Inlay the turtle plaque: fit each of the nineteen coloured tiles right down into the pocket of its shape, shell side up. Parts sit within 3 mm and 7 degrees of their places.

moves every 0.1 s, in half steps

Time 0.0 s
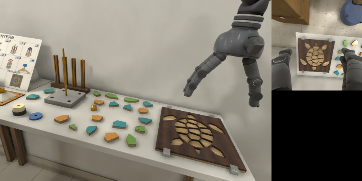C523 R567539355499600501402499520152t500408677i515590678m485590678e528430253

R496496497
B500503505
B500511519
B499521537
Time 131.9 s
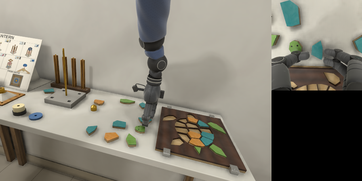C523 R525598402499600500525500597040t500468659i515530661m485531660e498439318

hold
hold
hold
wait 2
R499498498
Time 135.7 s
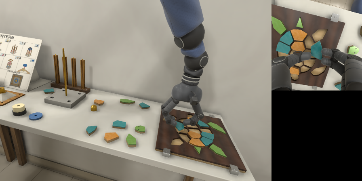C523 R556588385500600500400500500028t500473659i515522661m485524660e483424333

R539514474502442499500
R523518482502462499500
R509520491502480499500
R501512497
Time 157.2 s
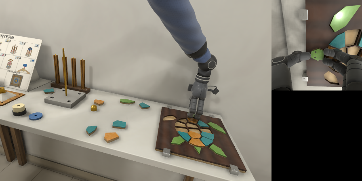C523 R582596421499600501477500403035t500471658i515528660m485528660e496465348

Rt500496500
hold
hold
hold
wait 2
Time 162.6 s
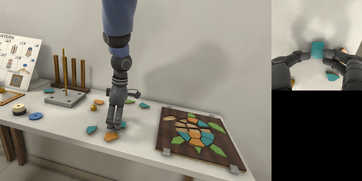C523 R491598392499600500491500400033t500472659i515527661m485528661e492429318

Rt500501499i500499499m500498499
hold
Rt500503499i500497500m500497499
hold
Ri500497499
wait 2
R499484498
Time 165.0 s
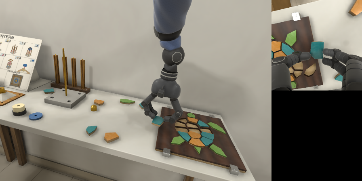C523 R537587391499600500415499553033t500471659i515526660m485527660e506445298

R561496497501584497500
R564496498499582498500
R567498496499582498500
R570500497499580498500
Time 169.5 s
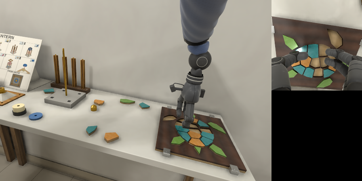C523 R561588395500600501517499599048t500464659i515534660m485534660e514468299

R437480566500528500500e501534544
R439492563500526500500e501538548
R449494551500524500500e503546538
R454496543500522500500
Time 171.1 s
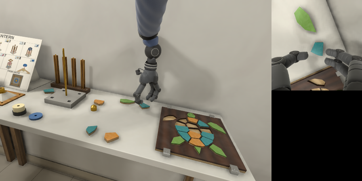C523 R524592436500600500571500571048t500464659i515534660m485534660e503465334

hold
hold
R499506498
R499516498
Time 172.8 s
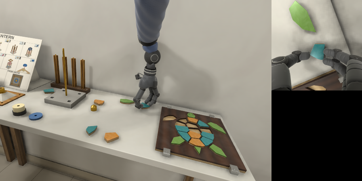C523 R524598436499600500571500571036t500470659i515528660m485529660e504468335

Rt500501498i500499499m500499499
Rt500502498i500498499m500499499
Rt500504499i500497499m500498499
hold
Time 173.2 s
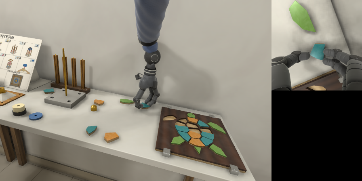C523 R524598436499600500571500571036t500469659i515528660m485529660e504468335

hold
R496484497m500497499
R498470496500496500500
R502462495500478500500
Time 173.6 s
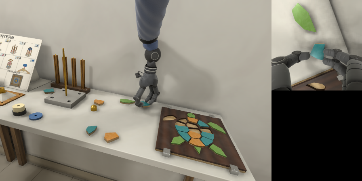C523 R524595436499600501568500573036t500469659i515528660m485529660e504466334

R505462491500458500500
R514464482497438499500
R522468476497426499500
R527474473500420500500
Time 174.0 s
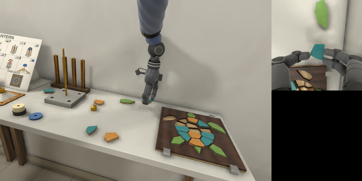C523 R528589432500600500527500596036t500469659i515528660m485529660e502460333

R530482470500418500500
R529486468498416501500
R526490472497416499500e484470508
R526494472499416498500e483470511
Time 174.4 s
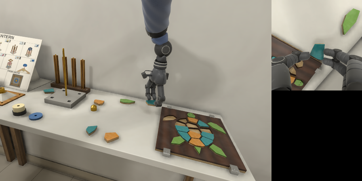C523 R534587427500600499465500594036t500469659i515528660m485529660e501453330

R526494472500416500500e485474510
R526494472500416500500e486476511
R524494472500416500500e483476515
R524496472500416500500
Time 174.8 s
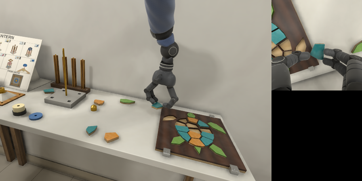C523 R540587421500600500417500555036t500469659i515528660m485529660e497446330

R524496472500416500500
R525496474499416498500
R525494474500416500500
R524494472500416500500
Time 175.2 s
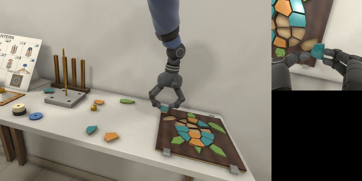C523 R545587417500600500400500503036t500469659i515528660m485529660e493439332

R526494472500416500500e480484523
R526496472502416499500e480488528
R526496472500416500500
R528498471500416500500
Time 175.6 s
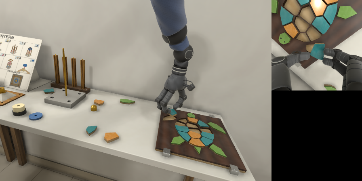C523 R552587411500600500422500437036t500469659i515528660m485529660e488434336

R528500471500416500500
R529502468500418500500
R529502468500422500500
R526508472501434502500
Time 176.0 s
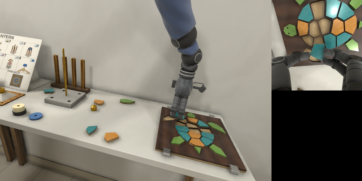C523 R558588404500600500471500404036t500469659i515528660m485529660e484432341

R521512479503448501500
R511516486502466499500
R502516495500482500500
R498508496500492500500
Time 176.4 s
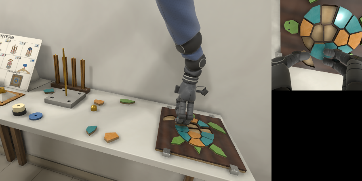C523 R561592402499600500493500400036t500469659i515528660m485529660e484435344

hold
hold
hold
R497500499499498498500
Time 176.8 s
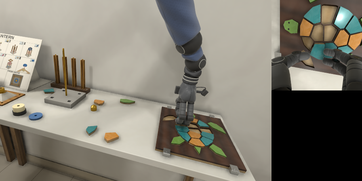C523 R561592402499600501494501400036t500469659i515528660m485529660e485435343

R497504499
R497506499
R499506498
R498506496
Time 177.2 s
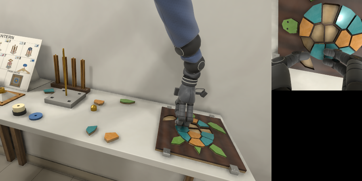C523 R561595402500600500494500400036t500469659i515528660m485529660e485436345

R498504496
hold
R497498499
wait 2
Rt500503499m500498500
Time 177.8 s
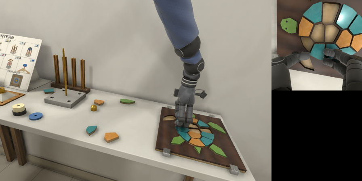C523 R561596402500600500494500400036t500469659i515528660m485529660e485437345

Rt500501500i500499500m500499500
Rt500499500i500501500m500501500
Rt500498500i500502500m500503500
Rt500496500i500504500m500504500
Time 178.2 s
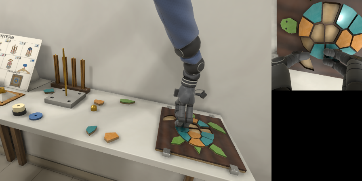C523 R561596402500600500494500400038t500469659i515529660m485529660e485437345

hold
Rt500498500
hold
hold
hold
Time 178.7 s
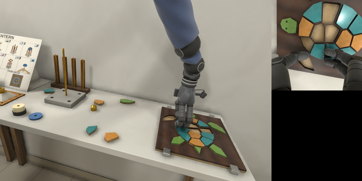C523 R561596402500600500494500400044t500465659i515532660m485532660e485437345

R496482497500498500500t500503500i500497500m500497500
R492468497500494500500
R471458492500486500500t500503500
R444456485500478500500t500503499i500499499m500499499e470460506
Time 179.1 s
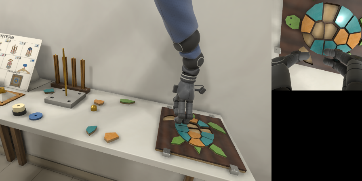C523 R557590401500600500502500400038t500469659i515529660m485530660e482432344

R413466478500468500500t500501500i500499500m500499500e456450510
R392480475500458500500e450450516
R381492471500450500500e463456498
R380496469501446502500e491464464
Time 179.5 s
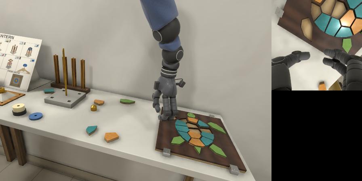C523 R534586396501600501534500406037t500469659i515529660m485529660e471418344

R380500469499444503500e516474437
R382498468498442501500e530486425
R379498470498440501500e539496421
R378498473498440501500e548510421
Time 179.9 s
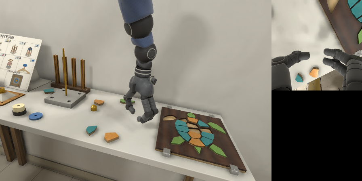C523 R509587390500600501571501429037t500469659i515529660m485529660e474411328

R378498473498442501500e544516432
R378498473499444503500e535516449
R380498474498448501500e520512472
R385500474498452501500e508506494
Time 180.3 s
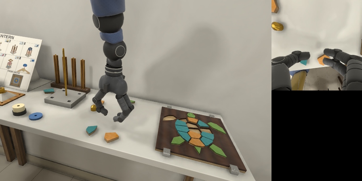C523 R483587385500600501593500463037t500469659i515529660m485529660e480412315

R399508476498462501500e522522494
R420516481499470503500e531532496
R451522486499480503500e525532506
R474522493499488503500e514524515
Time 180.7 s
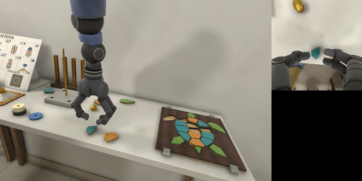C523 R469591381500600500598500482037t500469659i515529660m485529660e483416315

R487512495i500501500e510518511
R494502496
hold
hold
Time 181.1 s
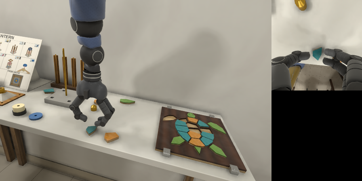C523 R468592381499600500599501484037t500469659i515529660m485529660e484417316

hold
hold
R500498500
hold
R499498498
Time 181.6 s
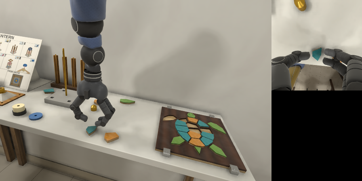C523 R468592381499600500599501483037t500469659i515529660m485529660e484417316

hold
hold
R497506499502500499500
R499516498
R498522496
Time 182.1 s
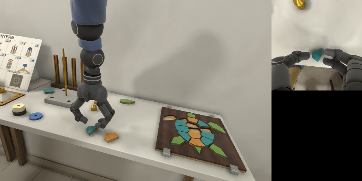C523 R468595381499600500599501483037t500469659i515529660m485529660e485419317

R499520498
R497514499
R496508497
R498504496
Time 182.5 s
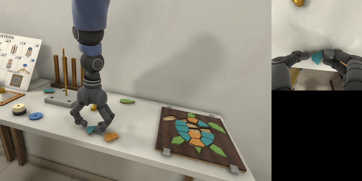C523 R468599381499600500599501483037t500469659i515529660m485529660e487422319

hold
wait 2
Rt500505500i500495500m500495500
hold
Ri500495500m500495500
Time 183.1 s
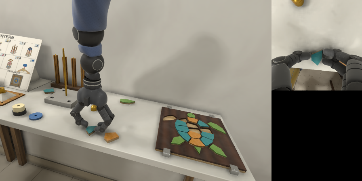C523 R468599381499600501599501483033t500472659i515527660m485527660e487422319

Rt500503500i500495500m500495500
Ri500495500m500495500
Rt500503499
Rt500500498i500500499m500499499
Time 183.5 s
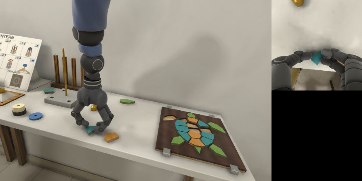C523 R468599381499600501599501483025t500474660i515522660m485522661e487422319

Rt500502498i500499499m500498499
Rt500502498m500498498
Rt500503499i500497500m500497499
hold
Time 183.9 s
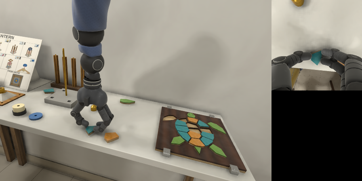C523 R468599381499600501599501483025t500474659i515522660m485522660e487422319

hold
R497482499i500498499
R500468500499504498500
R512454501499522498500
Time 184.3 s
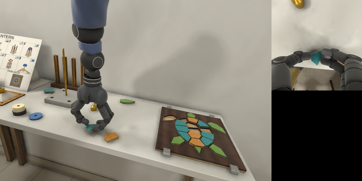C523 R468596382500600500598500482025t500474659i515522660m485522660e486420318

R527450505500542500500
R551456513502560499500e505492469
R571470519500572500500e514508478
R579484521500580500500e523524482
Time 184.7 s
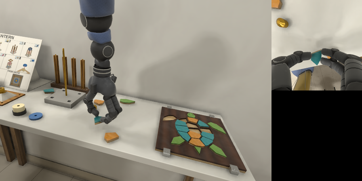C523 R479587384500600501583500444025t500474659i515522660m485522660e486417310

R578494522500582500500e529534486
R576496519499584498500
R571496519501586497500
R571496517501586497500
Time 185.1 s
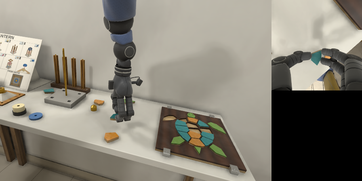C523 R496587389500600500534500406025t500474659i515522660m485522660e492424306

R569496518499586498500
R569496518499584498500
R567498519501584497500
R567498519501586497500
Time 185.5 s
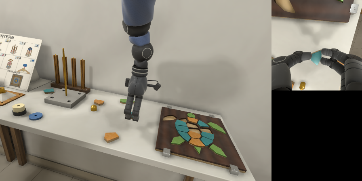C523 R511587393500600500471500404025t500474659i515522660m485522660e498433304

R566496517501586497500
R566496517499586498500
R566498517499586498500
R567498519501586497500
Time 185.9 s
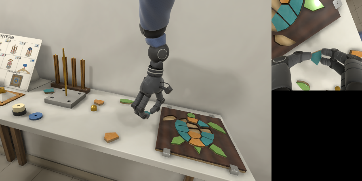C523 R526587397499600499419499441025t500474659i515522660m485522660e504443303

R567496519501584497500e522554509
R569496518501584497500e520556519
R571496519501586497500e520560519
R574496519501586497500
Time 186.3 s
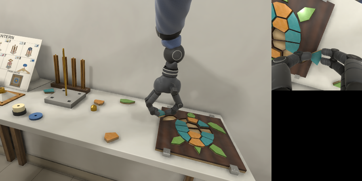C523 R541587401499600500400499501025t500474659i515522660m485522660e508454305

R576496519500582500500
R569498518500572500500
R562500517501564497500
R556502515500556496500e505550538
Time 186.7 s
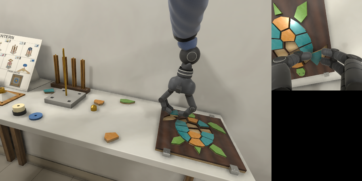C523 R557587406498600500416499554025t500474659i515522660m485522660e511465310

R552506510501548497500
R546512508501542497500e494526547
R529516506501530497500e492514544
R511518504501516497500
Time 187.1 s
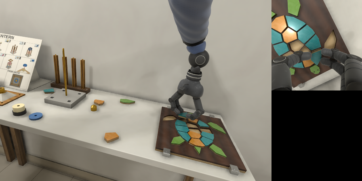C523 R566590408499600500435499576025t500474659i515522660m485522660e511470317

R502512499502506499500
hold
hold
hold
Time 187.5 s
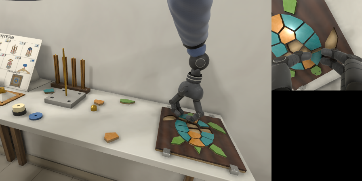C523 R567593408499600500438499579025t500474659i515522660m485522660e511472318

R496500495m500496498
R496502495
R496504495
R496506495
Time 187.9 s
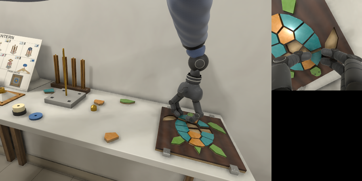C523 R567594408499600500438499579025t500474659i515521660m485522660e511472318

R497506495
R498504496
hold
hold
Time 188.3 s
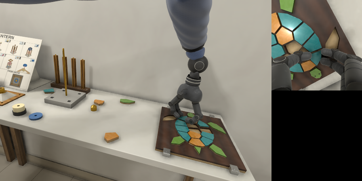C523 R567596408499600500438499579025t500474659i515521660m485521660e511473318

hold
hold
R496496497500502500500t500502499m500498499
Rt500501500i500499500m500499500
Rt500499500i500501500m500501500
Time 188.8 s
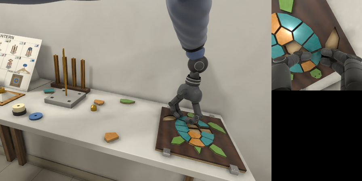C523 R567596408499600500439499579025t500473659i515521660m485521660e511473318

Rt500498500i500503500m500503500
Rt500496500i500504500m500504500
Rt500498499i500504500m500504500
Rt500500499i500503500
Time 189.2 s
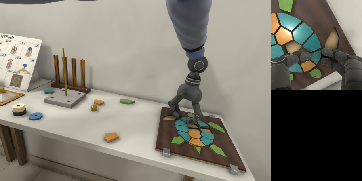C523 R567596408499600500439499579032t500471659i515525660m485525660e511473318

hold
Rt500501500
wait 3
R497494495
R496494493
R495494494
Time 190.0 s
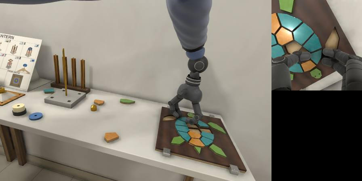C523 R567596408499600500439499579032t500472659i515526660m485526660e511473318

hold
hold
hold
R497480495t500492500i500508500m500509500
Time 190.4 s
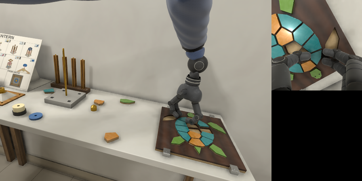C523 R567595408499600500439499579032t500472659i515526660m485526660e511473318

R497464495
R494440496i500507500
R492420497
R484398499e479438512
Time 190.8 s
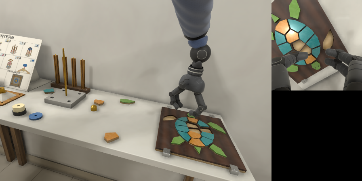C523 R566582408499600501439499579048t500464659i515534660m485535660e511468315

R477382502e471420514
R459378507e462406514
R441386511e461412512
R417408516e469434504
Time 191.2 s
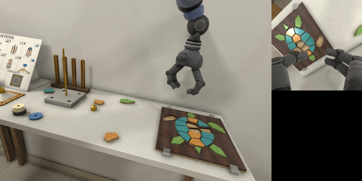C523 R556558411500600501439499579048t500464659i515534660m485535660e504448314

R400434522e468440507
R384464528e473454509
R375484532e484476512
R374496535501496502500
